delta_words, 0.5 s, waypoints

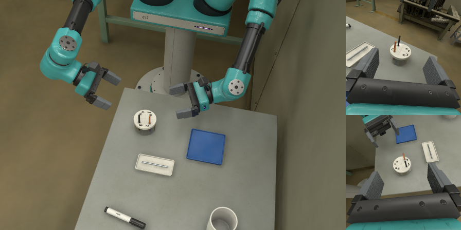R -144 923 740, 85 49 -17, -20 0 -98, 93. L 71 991 763, -96 18 -22, -22 0 98, 94. Camera 1111, 5 81 58, 100 -6 0

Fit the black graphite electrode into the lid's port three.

R right 0 L right 4 up 3 away 1 tipaway 0
